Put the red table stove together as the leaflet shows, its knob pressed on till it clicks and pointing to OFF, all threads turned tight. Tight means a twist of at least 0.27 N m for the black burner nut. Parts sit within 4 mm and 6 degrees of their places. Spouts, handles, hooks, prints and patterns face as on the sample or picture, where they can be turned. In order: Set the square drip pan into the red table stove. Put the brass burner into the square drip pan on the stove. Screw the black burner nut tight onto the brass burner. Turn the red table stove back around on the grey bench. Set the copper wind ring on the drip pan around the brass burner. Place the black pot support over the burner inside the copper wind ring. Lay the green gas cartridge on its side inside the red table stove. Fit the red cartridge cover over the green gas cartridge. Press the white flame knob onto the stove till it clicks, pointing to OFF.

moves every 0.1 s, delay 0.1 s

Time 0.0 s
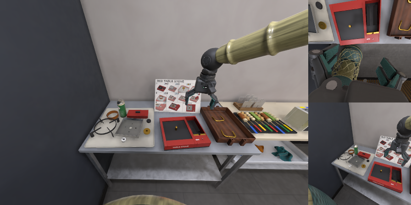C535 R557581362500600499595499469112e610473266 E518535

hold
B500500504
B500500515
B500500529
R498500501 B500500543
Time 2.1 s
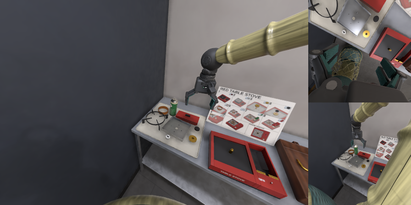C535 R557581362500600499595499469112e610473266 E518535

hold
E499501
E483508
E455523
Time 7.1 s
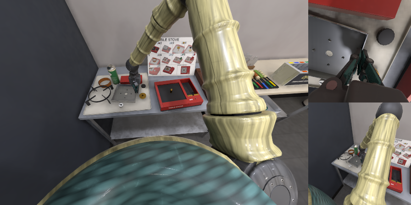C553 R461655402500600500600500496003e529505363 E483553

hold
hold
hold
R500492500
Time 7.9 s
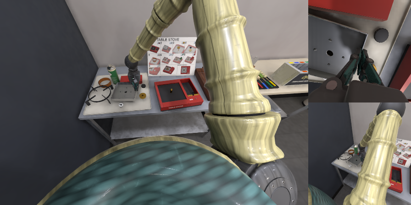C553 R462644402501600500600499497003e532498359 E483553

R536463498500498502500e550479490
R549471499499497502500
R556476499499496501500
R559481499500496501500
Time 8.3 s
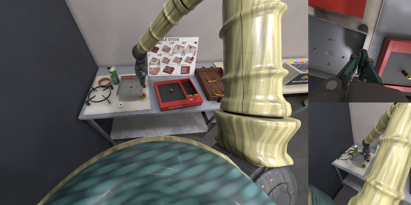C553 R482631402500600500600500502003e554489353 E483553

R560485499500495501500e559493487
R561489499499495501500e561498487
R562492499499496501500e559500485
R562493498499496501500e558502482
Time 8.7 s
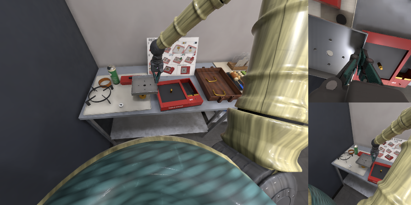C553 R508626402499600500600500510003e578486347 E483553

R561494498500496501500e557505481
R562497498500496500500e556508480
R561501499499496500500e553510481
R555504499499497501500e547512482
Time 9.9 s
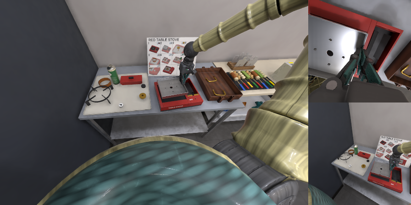C553 R551629401500600500598500519003e612491334 E483553

hold
R501502500498500502500
R502509500496500502500
R502513501496500502500
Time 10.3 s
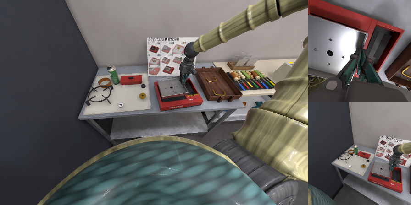C553 R552631401499600497598502519003e614494336 E483553

R501512501497500500500
R500509499497500499500e493505510
R499506499e496504507
R499506499e501505504
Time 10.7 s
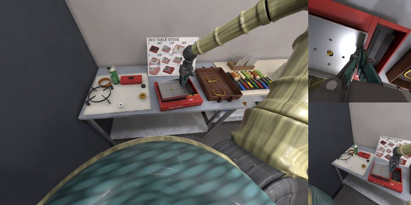C553 R552637402501600494598501519003e611496340 E483553

R500506499e503506502
R500504500e503506502
R498501500e502504502
R497502500501500502500e505505501
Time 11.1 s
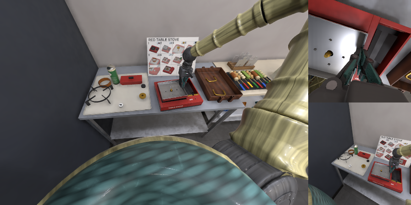C553 R552639402500600494598501519003e610497341 E483553

R499507499502500505500e513509498
R501509498503500506500e516511497
R502506499502500505500e514509497
R500504499501500502510e509507499
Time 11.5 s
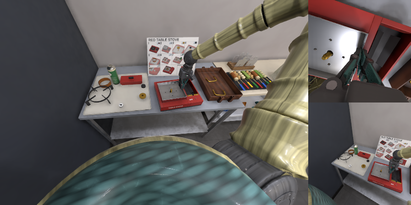C553 R552643402495600498598505519003e613499341 E483553

Re506505499
hold
hold
hold
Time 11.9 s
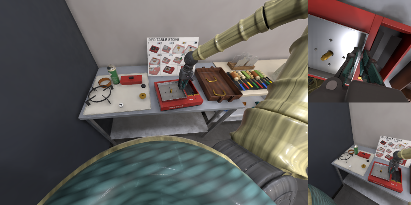C553 R552643401495600498598506519016e614500341 E483553

R500499499
hold
hold
hold
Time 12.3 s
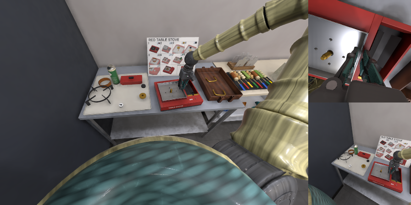C553 R552643401494600498598506519016e615500340 E483553

R499493500
R498485499
R494479498500499500500e502492491
R488477497500497499540e500491492
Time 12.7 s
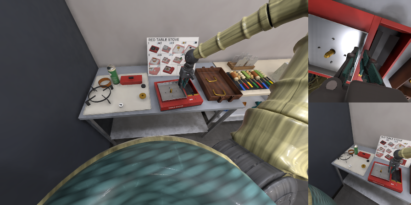C553 R551637401494600498598506520016e615498338 E483553

R478479496501493499540
R468482495501489500540
R457486493501483500540e480494510
R448490491501477499540e474496515
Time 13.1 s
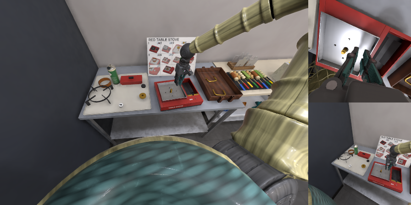C553 R538630399495600499593505536021e610494339 E483553

R442493490501474499540e468498519
R440496489501473499531e465500521
R440500489501473499500e462502522
R439504489501473500500e459505523
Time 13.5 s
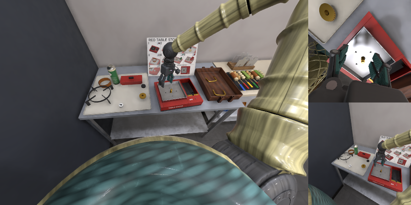C553 R512628394498600499571502570073e593493348 E483553

R439508490501473500500e457508523
R441511490501473500500e456510523
R447515491501476500500e459513522
R455518492501479500500e462515520
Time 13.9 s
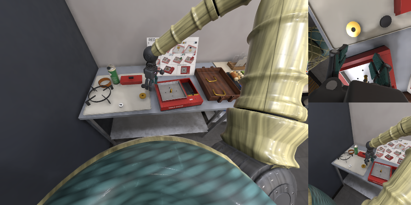C553 R487633389500600500538500592073e574497357 E483553

R464523494501484500500e466516518
R473525496500490500500
R485522498500495500500
R494516500500498501500
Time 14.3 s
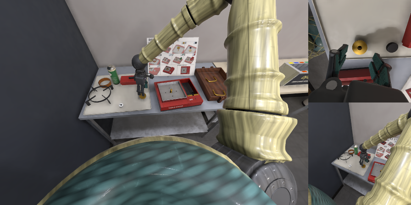C553 R475643387501600500522500598073e560504364 E483553

R499508500
hold
hold
hold
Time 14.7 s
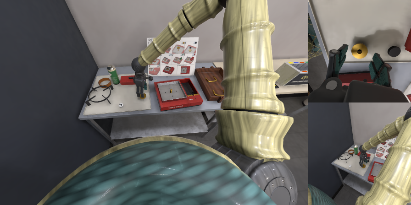C553 R474645387500600500521500598073e560505365 E483553

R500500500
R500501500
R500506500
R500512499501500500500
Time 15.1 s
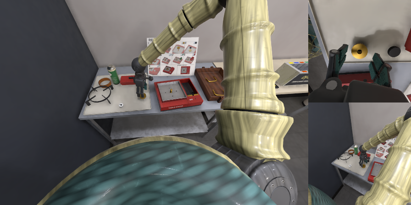C553 R474646387500600500521500598073e559505365 E483553

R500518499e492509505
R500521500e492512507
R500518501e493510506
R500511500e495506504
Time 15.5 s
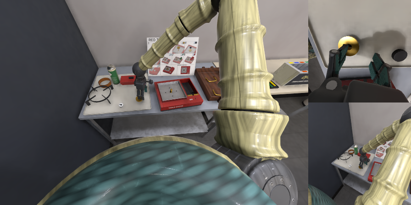C553 R474653388500600500521500598074e556509368 E483553

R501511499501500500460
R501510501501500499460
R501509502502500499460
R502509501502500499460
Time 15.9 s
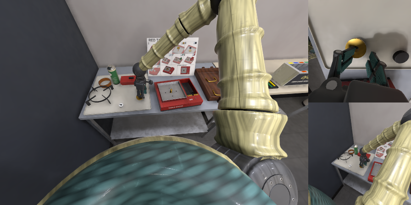C553 R474654387499600499521501598034e557510368 E483553

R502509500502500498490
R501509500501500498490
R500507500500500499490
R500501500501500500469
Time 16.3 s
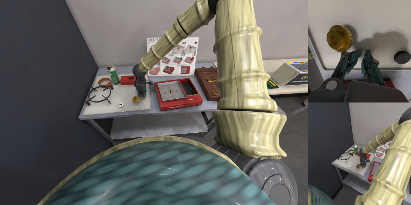C553 R474656387500600500521500598011e555510368 E483553

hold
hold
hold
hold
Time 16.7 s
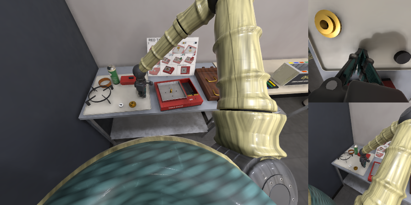C553 R474656387500600501521499598000e555510368 E483553

R500492499500500500540
R500485499500501500540
R499483499500503500540
R497485499500508500540
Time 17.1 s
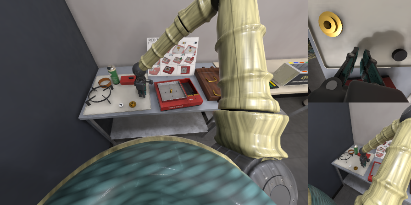C553 R474651387500600501523499597040e556507366 E483553

R495487498500517500532e496488493
R493490496498525501500
R492492494493530502500
R491493493486532504500e516513507
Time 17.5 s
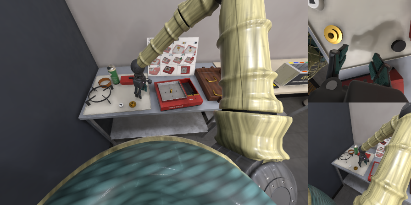C553 R472646385498600497555504584072e555503364 E483553

R490495492477532505500e531532516
R490496492471532504500e535543520
R489497492468532502500e529547520
R488498491466531500500e521547518
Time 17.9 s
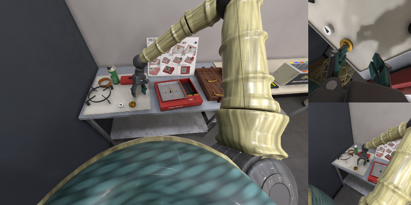C553 R467644381484591462586531540072e566518371 E483553

R488499490464529497500e512547517
R488500490462526494500e505547516
R489502492461524491500e498546515
R489504492462520489500e494545513
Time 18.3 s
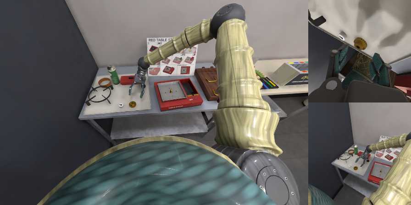C553 R462644378469563428595528483072e569537378 E483553

R492506493466515490500e492542511
R494508495472510492500e492538509
R497508497481506495500
R498508498489503497500
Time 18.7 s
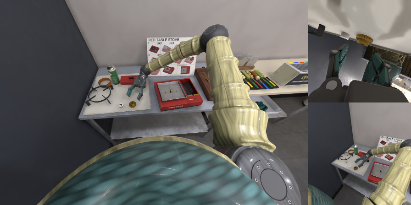C553 R459646376462534414592503461072e565552381 E483553

R499505499495501499500
hold
R500500499500500500500
hold
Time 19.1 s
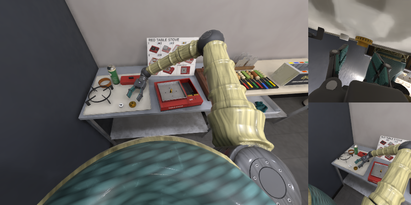C553 R459648375462531413592500460072e565555382 E483553

hold
hold
R498505495
R496509490
R495512487
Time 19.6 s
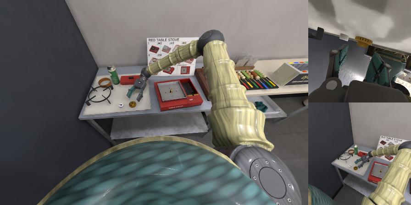C553 R458649374462531413592500460072e564556382 E483553

R495513487
R496511490
R498507494
R499503498
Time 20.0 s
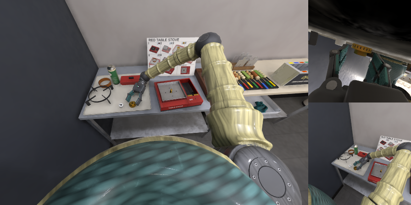C553 R456654369462531413592500460072e563558383 E483553

hold
R500500500500500500477
hold
hold
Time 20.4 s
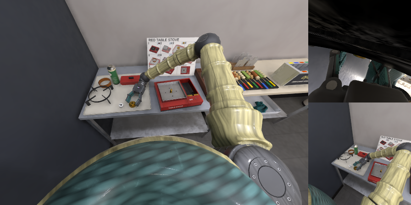C553 R456655369462531413592500460057e562558383 E483553

hold
hold
R499499500500500500492
hold
hold
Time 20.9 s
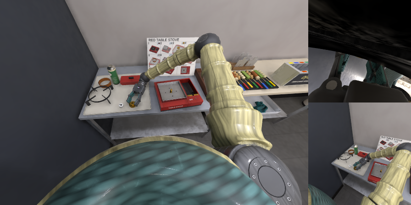C553 R456655369462531413592500460055e562558383 E483553

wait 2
R500495500
R500490500501499500500
R499489501504495499500
R498491501507491497500
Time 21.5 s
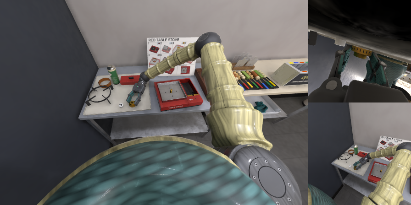C553 R456652369463532413592500461055e561555382 E483553

R497493502511486496500
R497494503515481496500e465474497
R497495504518478496500
R498496504519477497500
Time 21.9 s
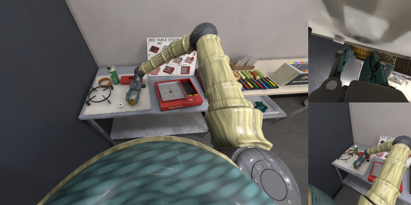C553 R455649370486549414599501484055e547543381 E483553

R498496504520476500500
R499496505521475501500
R500496506521475503500e475466486
R500496505521474505500e483467486
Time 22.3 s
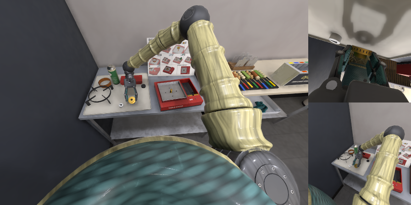C553 R455648373514573433598501520055e534529375 E483553

R501497506521473508500
R502498508520473510500
R503499508519473512500
R503500509518472515500e512474488
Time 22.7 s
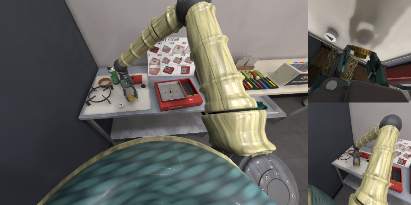C553 R456648376523591467582501558055e532515369 E483553

R503500511517472517500e523480492
R503501512515472519500e530485495
R503501514513471520500e539492499
R503503514511471522500e548504503
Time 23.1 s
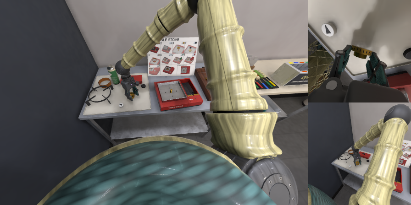C553 R457648381505600496549501587055e544508367 E483553

R502504515508472523500e558518508
R502504515505472523500e567535513
R501504515503474522500e572550514
R500504515501476521500
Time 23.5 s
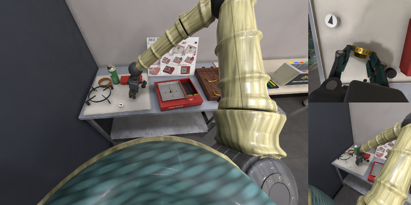C553 R457650388467595500502500600055e570522372 E483553

R500504513499480518500
R501504511498484515500
R501506507498490509500
R500508503499496504500
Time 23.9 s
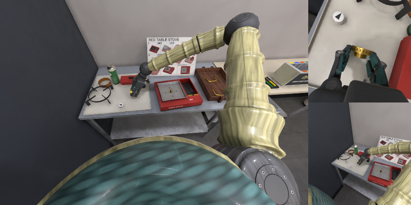C553 R457652392450586489478500598055e590545374 E483553

R499506500
hold
hold
R501502500500500501500
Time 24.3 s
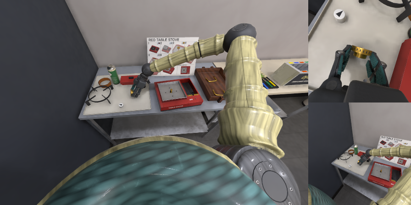C553 R457654393449585488477500597055e590547375 E483553

R500503500
R500503499
R499503499500500500510
R499502500500500500508
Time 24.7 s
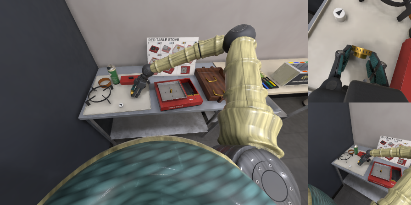C553 R457655393448585488477500597055e590548375 E483553

hold
hold
R500500499
hold
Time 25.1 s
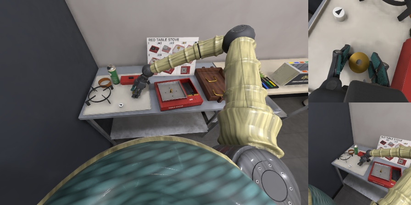C553 R457655393448585487477500597063e590548375 E483553

hold
hold
R500499500501500496509
R499498500502500491500e480480502
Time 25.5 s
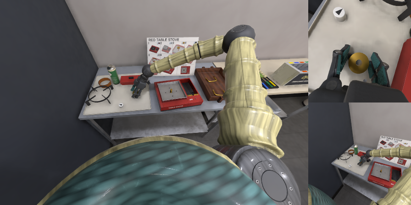C553 R457655393450586488477500597066e588547375 E483553

R497498499504500483500
R497499499505500476500
R497499500506500473500e431455499
R497500500507500474500
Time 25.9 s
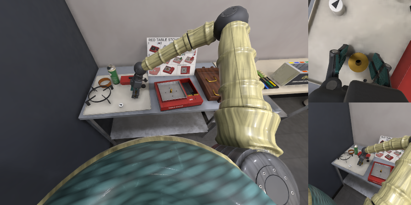C553 R457655393479598494476500597072e566530376 E483553

R498501501505500480500
R499501501503500487500
R500501500502500493500
R500500500501500497476e494499500
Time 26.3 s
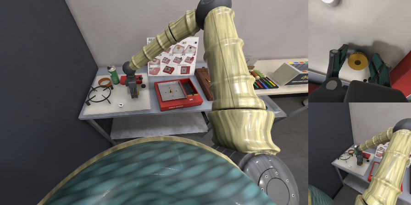C553 R456656393500600500476500597072e549523374 E483553

R500499499
hold
hold
hold
hold
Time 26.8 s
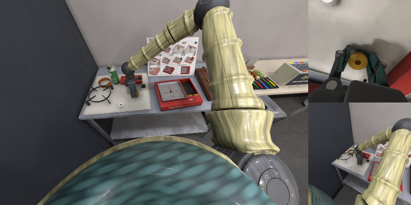C553 R456656393501600500476500597055e549523374 E483553

R500493500500500500490
R502484500
R511472499500501500500
R523463498500503500500e532478489
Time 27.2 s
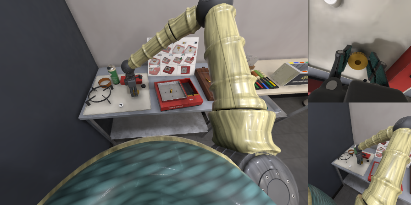C553 R458649393500600500477500597055e553519372 E483553

R538462498500504500500e546478486
R550467498499504500500e553480483
R556473497499504499500e556483480
R559478497500504499500e557487478
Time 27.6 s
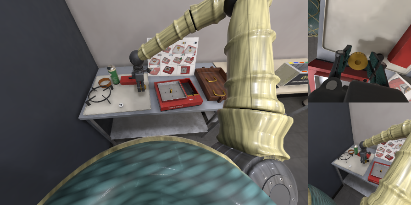C553 R478635392500600500483500599055e575510365 E483553

R560482497500504499500e558491477
R561486497499505499500e558495476
R563490497499505499500e557499474
R562493497500504499500e556503472
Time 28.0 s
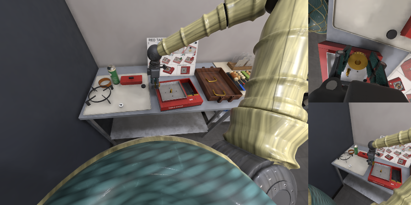C553 R505628391500600500490500599055e602508354 E483553

R557498497500503499500e550507474
R549502497500503499500e541510478
R533506499e526509486
R517509499
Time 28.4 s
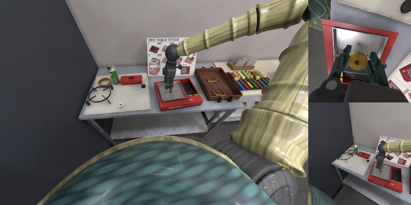C553 R525629390500600500494500600055e620512344 E483553

R506506500
R501501500
hold
hold
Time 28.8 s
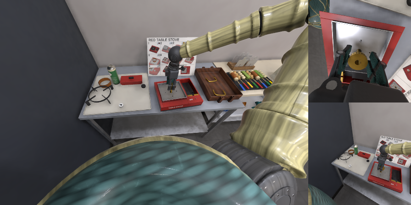C553 R528630390501600500494500600055e621512344 E483553

R499507500
R498515500499500499500
R498518500
R499517499
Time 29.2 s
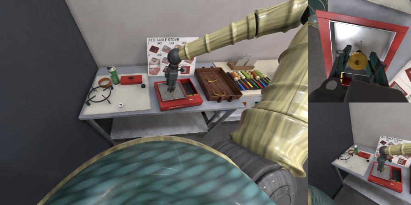C553 R527636390501600499494501600055e618513347 E483553

R500509499e501506503
Re503507502
hold
hold
